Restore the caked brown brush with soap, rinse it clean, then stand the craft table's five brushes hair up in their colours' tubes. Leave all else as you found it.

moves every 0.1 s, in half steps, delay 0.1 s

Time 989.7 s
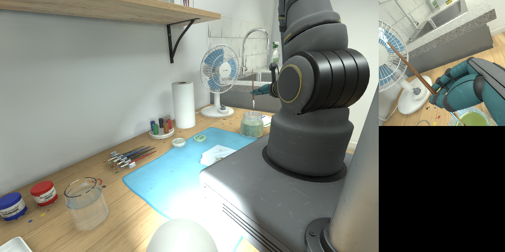C523 R566545441431529567572522565003t513532604i520548605m506547606e553461362

hold
R500498502
hold
hold
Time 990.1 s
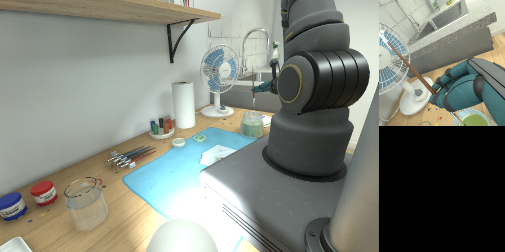C523 R566544441431529567572522566003t513532604i520548605m506547606e553461361

hold
hold
R493496503500498500500
R483492505500494500500
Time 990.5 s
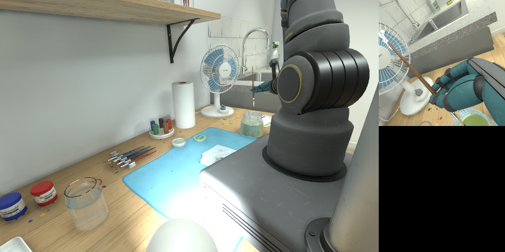C523 R566544441431529567572521566003t513532604i520548605m506547606e553461361

R462488508502488500500
R440486511504480501500
R415484511506474501500
R395484512508472501500
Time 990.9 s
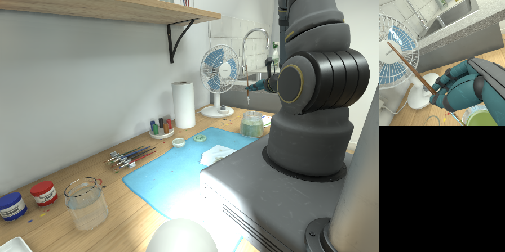C523 R556542443424527560565520573003t513532604i520548605m506547606e552460360

R383484508508472501500
R378486503506472501500
R377488497504474501500
R376488491504476501500
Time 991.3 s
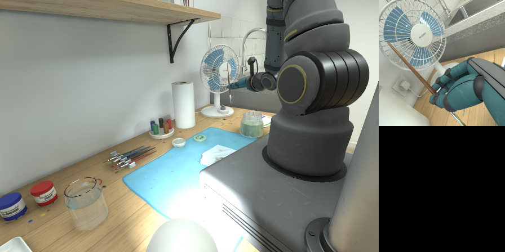C523 R538539443416525549553518583003t513532604i520548605m506547606e549460359

R377488485504478501500
R378490479504478501500
R379492473504478501500
R379492469504478499500
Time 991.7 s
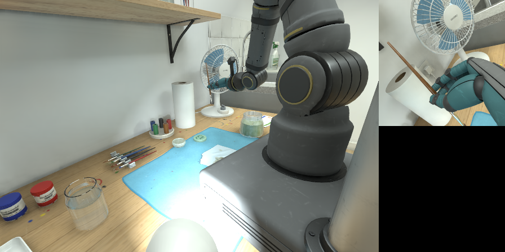C523 R513537439410524536540515590003t513532604i520548605m506547606e544459357

R380492463504480499500
R383494458502480498500
R386494452502482500500
R389496446502482500500
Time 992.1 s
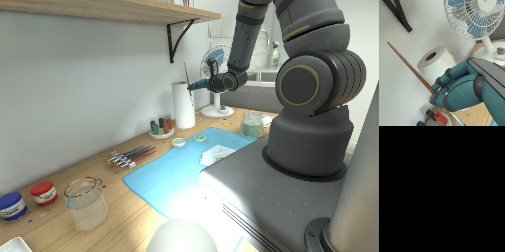C523 R492536432406524525529513595003t513532604i520548605m506547606e540459354

R390496440502482498500
R393498435500482498500
R396498427500482498500
R400500424500482498500
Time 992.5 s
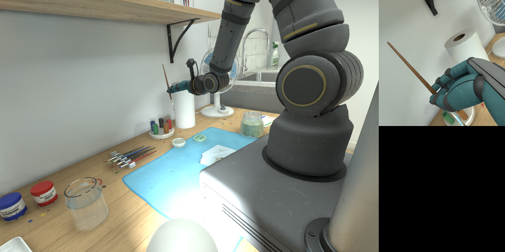C523 R475536422404524516520512597003t513532604i520548605m506547606e537458352

R405500419500482498500
R410500415500482498500
R417502410500484500500e473500476
R421502407498484500500
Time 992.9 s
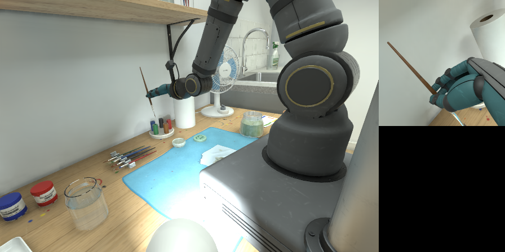C523 R456536405403526505508512599003t513532604i520548605m506547606e532458348

R426504402498484498500
R431504398498486498500
R436506393498486498500
R440506392498486498500
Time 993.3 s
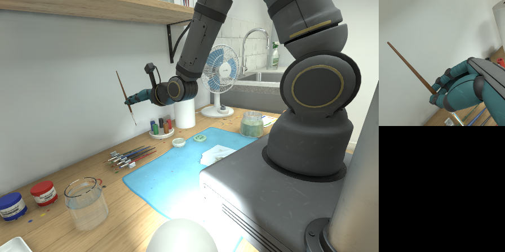C523 R445537389404527497501512599003t513532604i520548605m506547606e529459345

R446508390496486497500
R453508387496486497500
R459508384496486497500
R465510383496486497500
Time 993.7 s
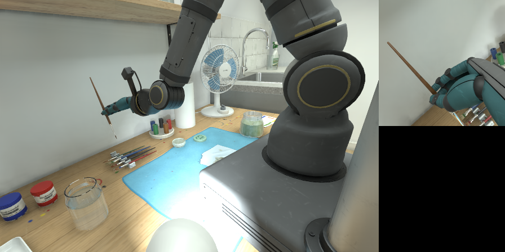C523 R434539366405528488492514599003t513532604i520548605m506547606e525459340

R471512384494486499500
R477514385492486499500
R484514394492486497500
R490514409492488497500
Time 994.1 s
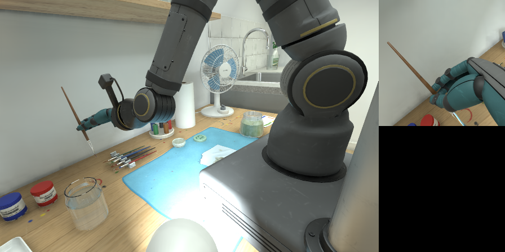C523 R430541347406529480485518597003t513532604i520548605m506547606e522460337

R494510436494490497500
R496508461494494499500
R499506482496496499500
R501502494
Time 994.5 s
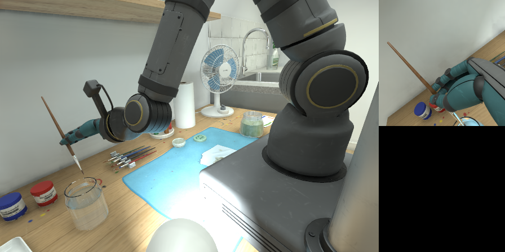C523 R428543336408529474480522596003t513532604i520548605m506547606e520461334

hold
hold
hold
hold
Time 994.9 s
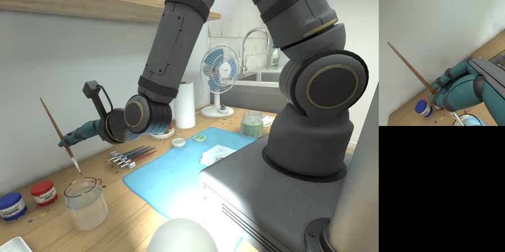C523 R428543335408529473479522595003t513532604i520548605m506547606e520461334

hold
hold
hold
hold
